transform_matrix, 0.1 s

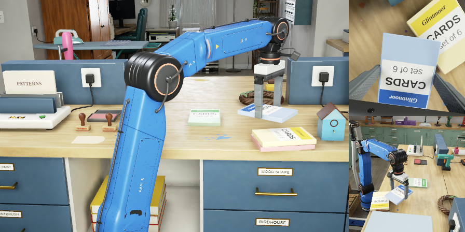R 731 -523 955, 1 0 -100, -82 58 -1, 119. Camera -629 -345 1364, 95 10 -30, 10 -99 -3
matrix: -0.577 -0.817 0.010 0.731 -0.817 0.577 -0.003 -0.523 -0.004 -0.009 -1.000 0.955; gripper: 0.119

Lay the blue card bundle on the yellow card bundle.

matrix: -0.321 -0.947 0.002 0.703 -0.947 0.321 -0.009 -0.530 0.008 -0.004 -1.000 0.956; gripper: 0.105
